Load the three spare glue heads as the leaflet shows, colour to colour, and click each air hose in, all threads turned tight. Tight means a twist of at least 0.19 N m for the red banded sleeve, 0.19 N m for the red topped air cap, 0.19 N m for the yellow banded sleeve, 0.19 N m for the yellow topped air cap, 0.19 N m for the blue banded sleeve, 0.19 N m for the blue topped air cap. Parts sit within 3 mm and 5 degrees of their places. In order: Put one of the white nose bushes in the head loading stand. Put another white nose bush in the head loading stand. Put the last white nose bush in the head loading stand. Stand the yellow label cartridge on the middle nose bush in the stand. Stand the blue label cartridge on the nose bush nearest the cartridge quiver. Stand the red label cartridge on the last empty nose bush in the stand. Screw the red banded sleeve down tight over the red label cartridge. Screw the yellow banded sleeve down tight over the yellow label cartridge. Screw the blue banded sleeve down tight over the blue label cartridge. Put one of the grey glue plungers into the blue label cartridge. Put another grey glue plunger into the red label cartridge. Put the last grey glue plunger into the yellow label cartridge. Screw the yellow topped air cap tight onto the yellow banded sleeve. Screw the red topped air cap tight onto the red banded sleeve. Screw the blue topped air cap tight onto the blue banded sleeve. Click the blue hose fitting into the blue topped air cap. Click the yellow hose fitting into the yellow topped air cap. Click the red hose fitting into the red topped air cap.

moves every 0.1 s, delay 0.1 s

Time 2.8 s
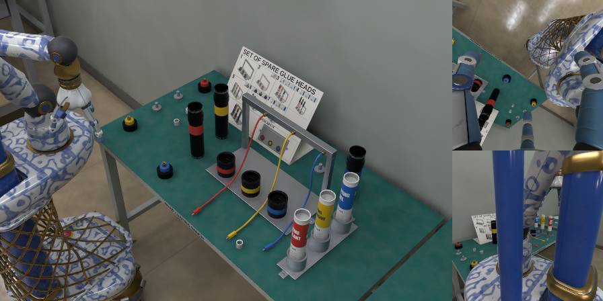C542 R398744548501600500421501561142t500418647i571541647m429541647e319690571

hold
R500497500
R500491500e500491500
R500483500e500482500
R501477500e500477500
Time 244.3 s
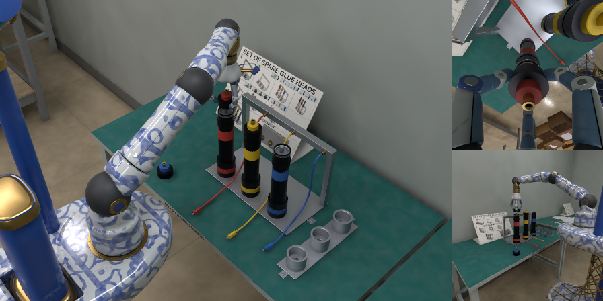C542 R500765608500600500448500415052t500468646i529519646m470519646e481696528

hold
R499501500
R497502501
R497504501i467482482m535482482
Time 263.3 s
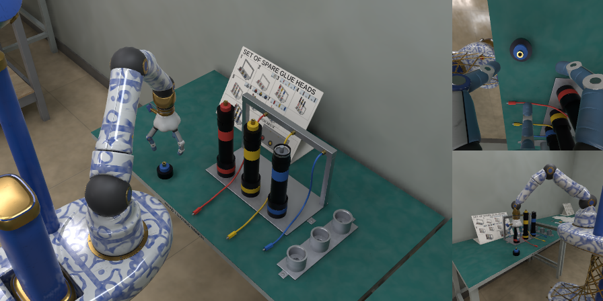C542 R447816606500600500593500536092t500446646i547527646m454527646e438695550

R488525501500474501500
R492517501500482501500
R496510500501490500500
R498504500501496500500
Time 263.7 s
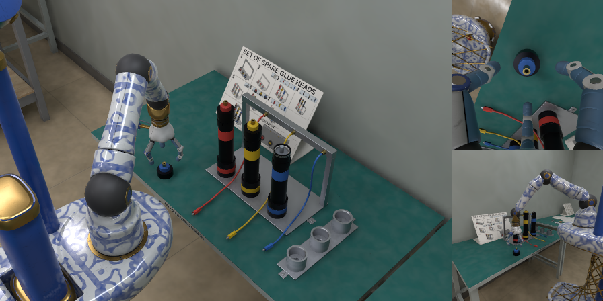C542 R442827607500600499572500569092t500446646i547527646m454527646e440702554

hold
hold
R500504499t500505500i496497500m505497500
R500510499
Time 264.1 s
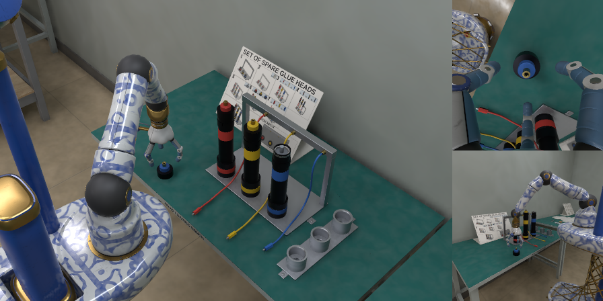C542 R442828607500600500569500572091t500446647i547527646m454527646e440703554

R500519499t500505500i495497500
R500526499t500505500i495497500m504497500
R500529499t500505500m504497500
R500528499t500505500i496497500m504498500
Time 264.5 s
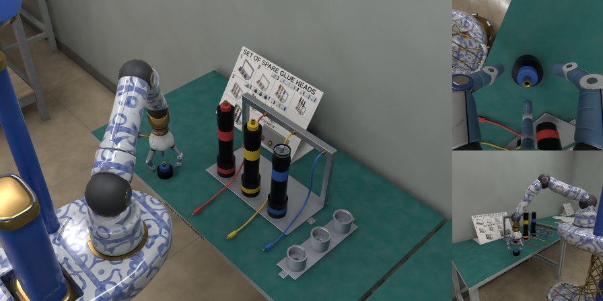C542 R442837606500600500570500572078t500453647i541524646m459523646e440708557

R500522499t500505500i496498500m504498500
R500514500t500505500i496498500m504498500
R500507500t500505500i496498500m504498500
Rt500505500i496498500m504498500
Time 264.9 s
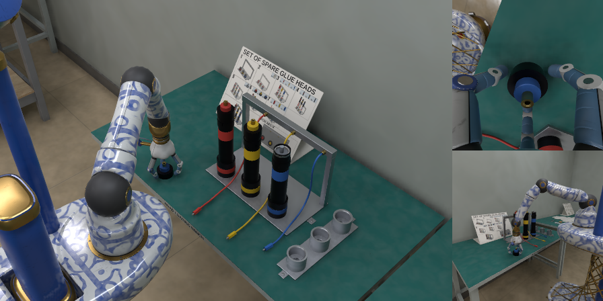C542 R442846606500600500570500572067t500459647i537521646m464521646e440716559

Rt500505500i496498500m504498500
Rt500505500i496498500m504498500
Rt500505500i496498500m504498500
Rt500499500i496498500m504498500
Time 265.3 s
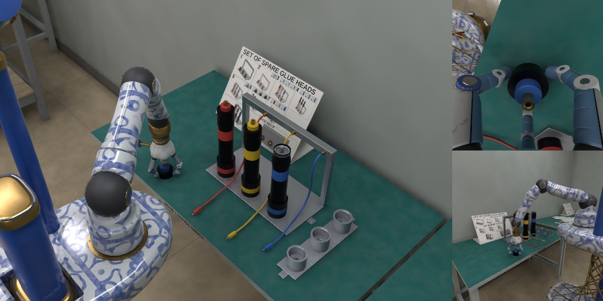C542 R442846606500600500570500572058t500465647i533519646m468519646e440716559

Rt500501500i499499500m501499500
Rt500512497i487492496m513492496
Rt500523492i474485489m526485489
Rt500528488i466481482m534481482
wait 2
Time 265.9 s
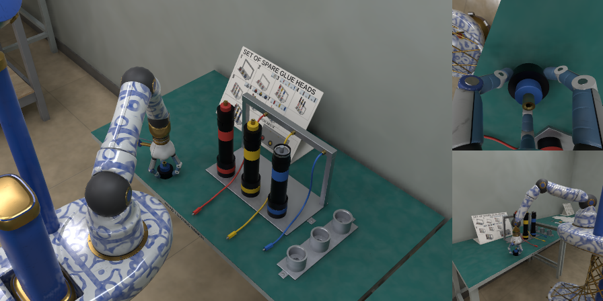C542 R442846606500600500570500572052t500468646i530518646m470518646e440716560

R501495499500499500500
R502489498500497500500
R507481495500493500500
R513474490500487500500
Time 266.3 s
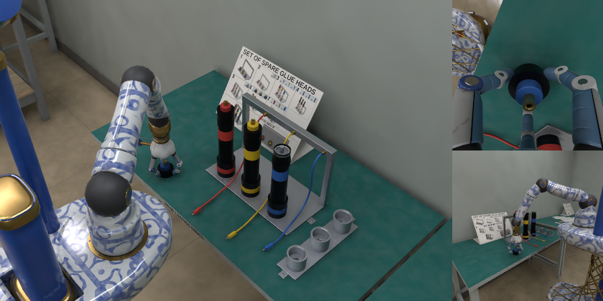C542 R442844606500600500568500573052t500468646i530518646m470518646e440714559

R520467485499480500500
R525463481499475500500
R529462479499472500500
R531463477499470501500
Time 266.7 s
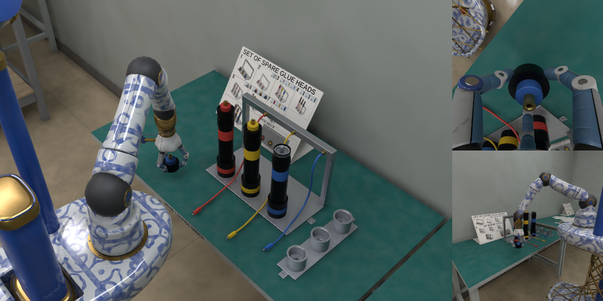C542 R450831600500600501546499589052t500468646i530518646m470518646e448702552

R532464477499468501500
R532465477499468500500
R533465477499468500500
R533465477499468500500
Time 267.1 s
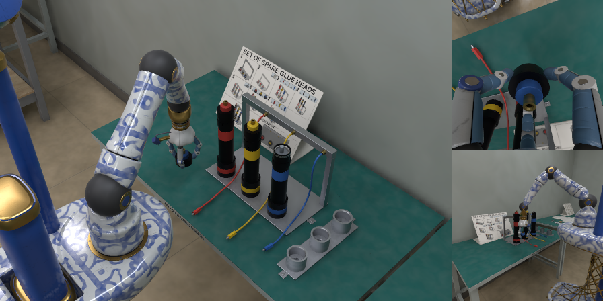C542 R464815591500600501501499600052t500468646i530518646m470518646e459689539

R534466478499469501500
R534466479499469501500
R534467478499469500500
R534467478499468500500
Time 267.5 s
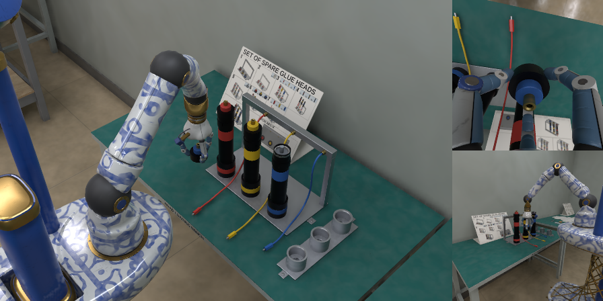C542 R478800582500600500456500590052t500468646i530518646m470518646e468681524

R535467480499468501500
R536467481500469501500t500525490m534482482
R537469481500469500500
R538469481500469500500
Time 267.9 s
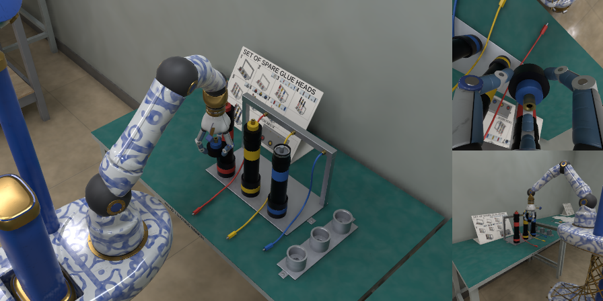C542 R494786573500600500420500560052t500468646i530518646m470518646e474676509

R539470483499469500500
R540471485499469500500
R542473486499469500500
R544476487500469500500i466482483
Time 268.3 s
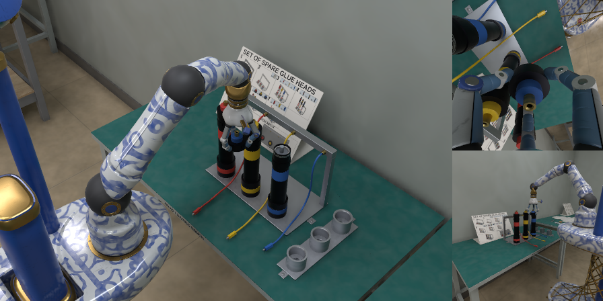C542 R511773566500600500402500517052t500468646i530518646m470518646e478675499

R546481490500469501500
R547486492500469500500
R542493495500472500500
R535499496500476500500
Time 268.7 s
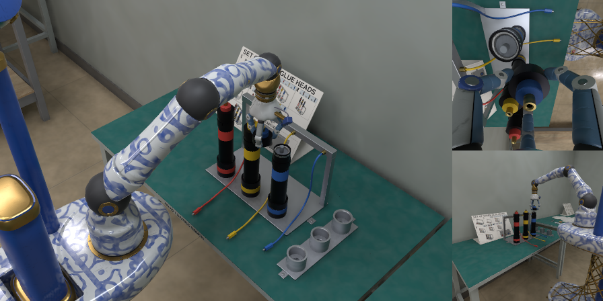C542 R530764562500600500404500472052t500468646i530518646m470518646e487682495

R525502498500482499500
R516503499500488499500
R507502500500494499500
hold
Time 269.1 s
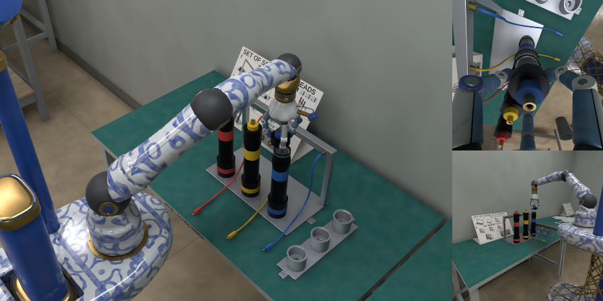C542 R542764561499600500416499447052t500468646i530518646m470518646e493689496

hold
hold
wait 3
R500499501
Rt500524490i466483483m534483482
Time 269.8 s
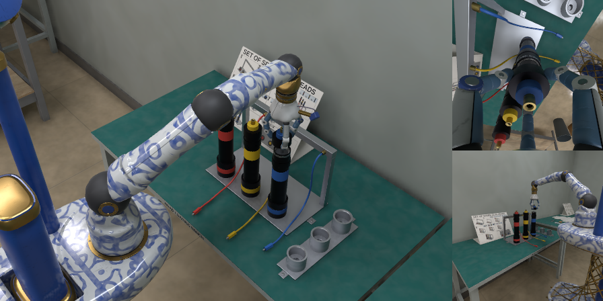C542 R542765561500600500416500445052t500468646i530518646m470518646e493689497

hold
hold
R501501499
R502502498501500501500
R502503498
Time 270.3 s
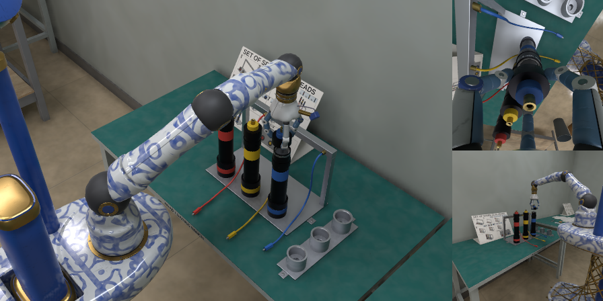C542 R543765561500600500416500445052t500468646i530519646m470518646e493689497

R502504499
R501505500
R500505500
R499505499
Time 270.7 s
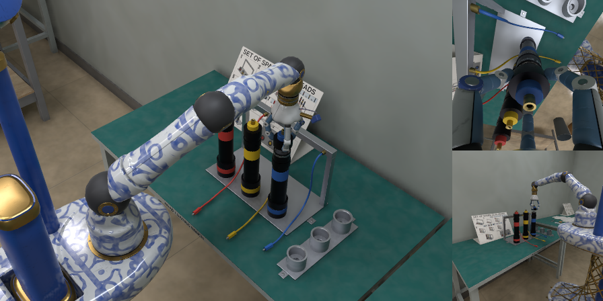C542 R544767561499600501416500445052t500468646i530519646m470518646e494690496

R500505499
R500505500
R500505501
R500505500
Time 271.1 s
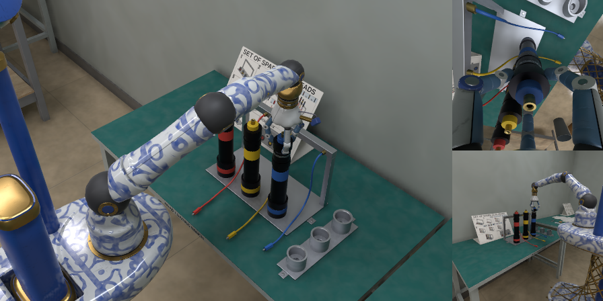C542 R543769560499600501416500445052t500468646i530519646m470518646e495691496

R500505500m535484482
R500506500
R499506500
R499505500
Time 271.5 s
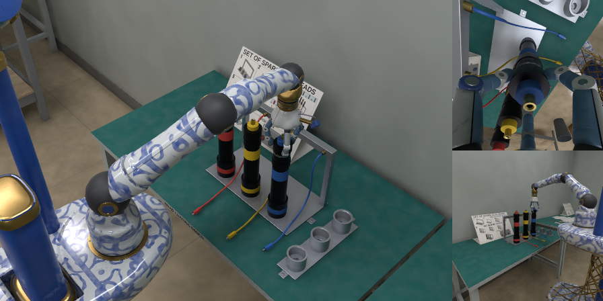C542 R544772561499600501416500445052t500469646i530519646m470519646e495692496

R500504499e503504497
R500505500e503504497
R500505500
R500505500
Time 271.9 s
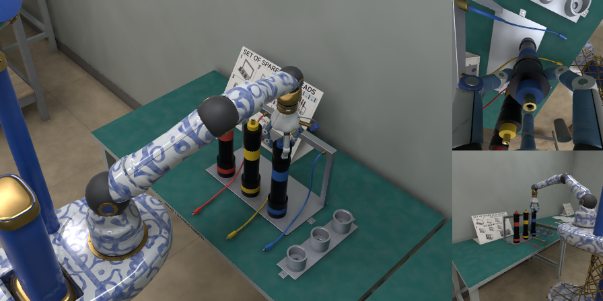C542 R543774560499600501416500445052t500469646i530519646m470519646e496693496

R500506500
R500506500
R500499500
hold
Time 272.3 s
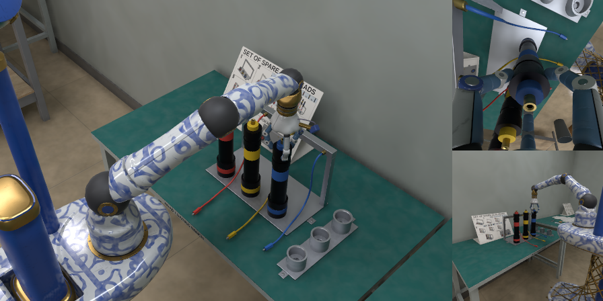C542 R544776561499600501416500445052t500469646i530519646m470519646e497694496

hold
hold
hold
hold
R499499500500506500500
